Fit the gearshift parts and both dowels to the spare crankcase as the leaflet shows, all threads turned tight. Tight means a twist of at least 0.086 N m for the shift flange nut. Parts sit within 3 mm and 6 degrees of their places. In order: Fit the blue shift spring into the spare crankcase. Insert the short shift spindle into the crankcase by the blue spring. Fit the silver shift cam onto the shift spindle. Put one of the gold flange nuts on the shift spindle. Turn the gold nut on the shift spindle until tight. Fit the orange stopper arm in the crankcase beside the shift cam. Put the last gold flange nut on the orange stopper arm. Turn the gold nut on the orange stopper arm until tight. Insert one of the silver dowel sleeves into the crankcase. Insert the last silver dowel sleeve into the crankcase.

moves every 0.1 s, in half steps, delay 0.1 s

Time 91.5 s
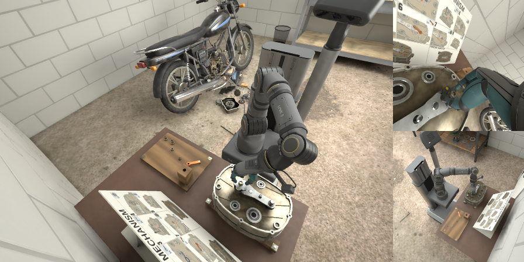C547 R528640323495600500400495503013t512521605i513558605m506536562e558594404

R498500504500370500500e468508623
R498498502500370500500
R496500499498370500500
R496498499498370500500e430530570
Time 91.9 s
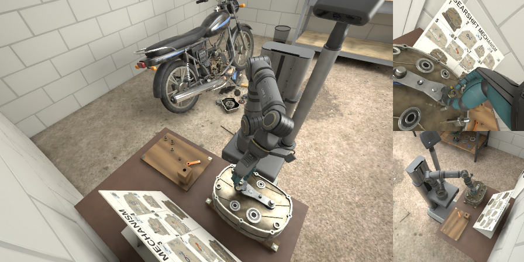C547 R528640324497600497429495429014t512521605i513558605m506536562e552596424

R496498499498370500500
R496498499500370500500e380542521
R494500499500370500500
R494502499500368500500e356562463
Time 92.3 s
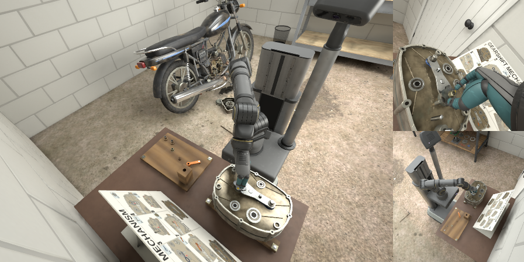C547 R528639324500600495502495400014t512521605i513558605m506536562e532603429

R494504497500368500500
R497504496498368500500
R499506496500378500500t500506500i499495500e409566395
R501506496500396500500
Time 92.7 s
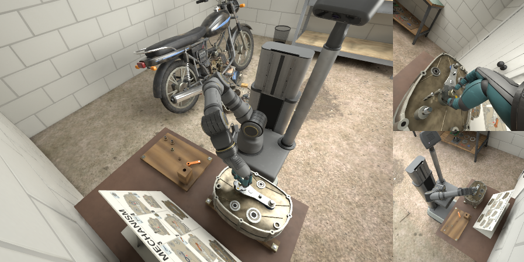C547 R527640323505600496574494433012t512522605i513557605m506536562e511616415

R502504496500426502500i500495500
R502500498500458502500t500505500i501494500
Rt500505500i501494500
R500498500500494500500t500505500i500496500
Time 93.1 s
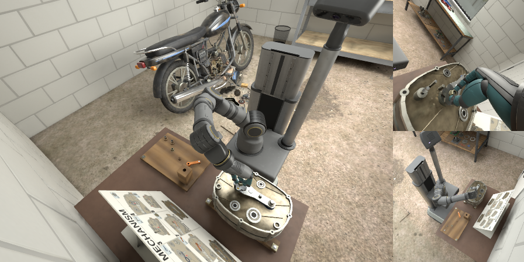C547 R528640323505600498592495461004t513528605i513552606m506536562e506620405

R500500500500510500500t500501499
R498500502500534500500t501507498i502491497
R498500502500566500500t501513495i502486494m500500498
R498498504500592500500t502517494i503482493m500500497
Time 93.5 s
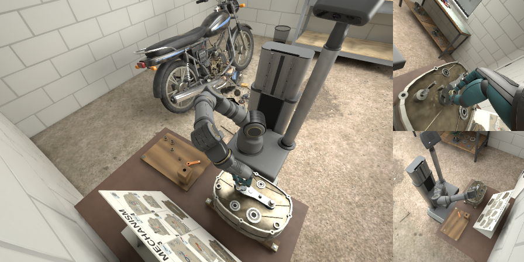C547 R528640323505600498587495451002t512529604i513550606m506536562e507619407

R499498504500610500500e574444600
R500498502500616500500t502515494m500500497
R500500502500618500500m500500497
R500500502500618500500e631440549
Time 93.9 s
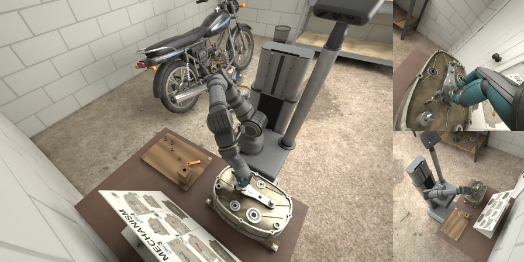C547 R528640323502600496539495408000t512530604i513550606m506536558e518610423

R500500500500618500500t503514495m500500497
R500500500500618500500
R500500500500618500500e607464482
R500500500500618500500m500500498
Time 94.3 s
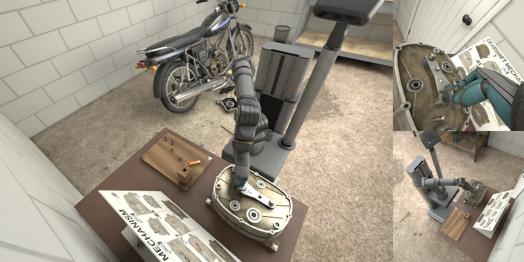C547 R528640324499600496467495406001t513530604i513550606m506536555e542600429

R500500498500616500500
R500500498500616500500
R500500498500618500500m500501499
R500500498500618502500
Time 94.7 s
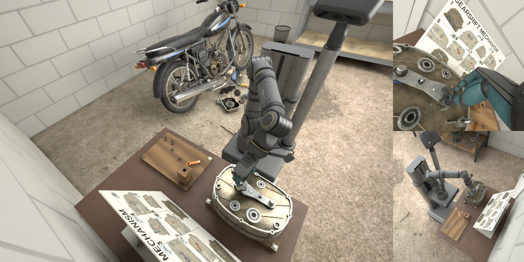C547 R528640324496600498413496451001t513530604i513550606m506537553e555595420

R500500498500618502500
R500500498500616502500
R498500498500608500500
R498500498500592500500
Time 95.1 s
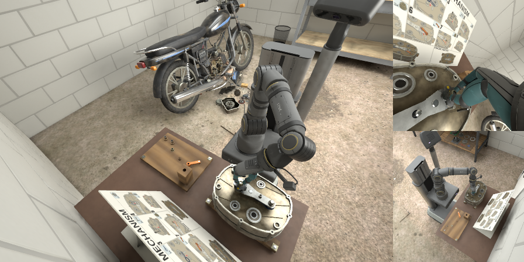C547 R528640323495600502405495530001t512530604i513550606m506537553e559595396

R498500500500566500500t501508498i501491497
R498500500500538500500t501500500i500499500
Rt501499500i500501500
R498500500t501499500i500502500
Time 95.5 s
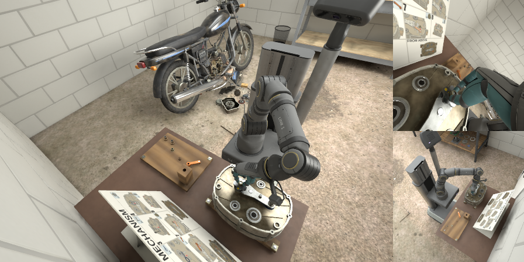C547 R528640323496600503418495557004t512528605i513551606m506537553e558597387

Rt501498500i500502500
Rt501498500i500502500
Rt500493499i499507499m500500503
Rt500494500i500506499m500499503
Rt500496500i500504500m499499507
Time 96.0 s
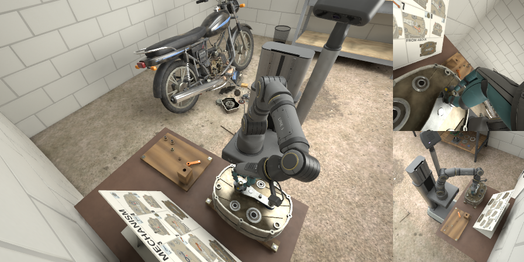C547 R528641323496600503418495557010t513524604i513555606m506537554e558597387

R498498500500496500500i500501500m499499506
R498496500500474500500m500500505
R498494502500444500500m500500502
R500494502500412500500m500500502
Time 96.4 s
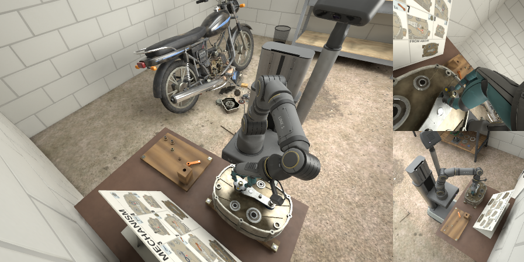C547 R528640323495600502411495545013t512521604i513558605m505536561e558596391

R499496504498390500500
R500498502498376500500
R498498504500372500500e480502626
R496498501500372500500m500501500
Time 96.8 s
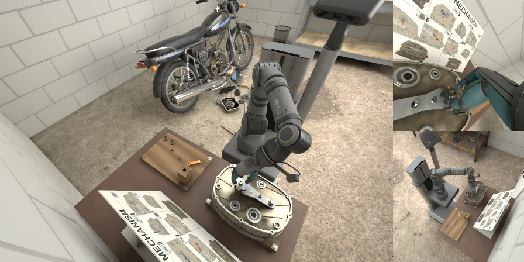C547 R528640323495600499404495474013t513521604i513558605m505536562e558594412

R496500501500372498500
R496500501498372498500
R496498501498372500500e428528559
R496498499498372500500
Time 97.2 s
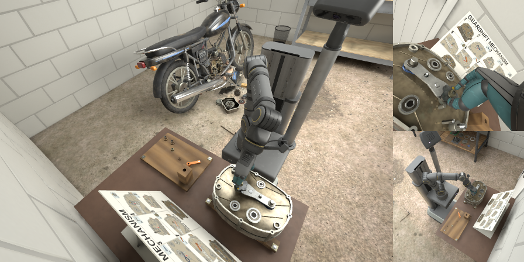C547 R528640324498600496443496418014t513521604i513558605m505537562e552597425

R494498497498372500500e380538511
R494500497498372500500
R494502497500370502500e362556458
R496504498500370502500
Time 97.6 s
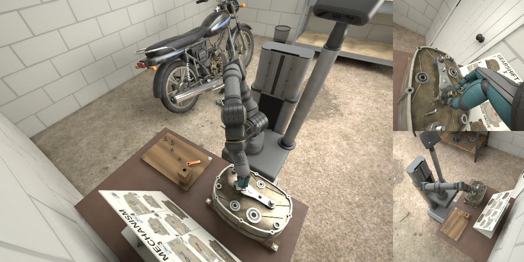C547 R528639324502600495519494402014t513521604i513558605m505537562e533603429

R496506498500374502500t500503500i500497500
R499506496500388500500t500505500i500495500
R501506496500410500500t500505500i500495500
R502502496500444500500t500504500i500495500
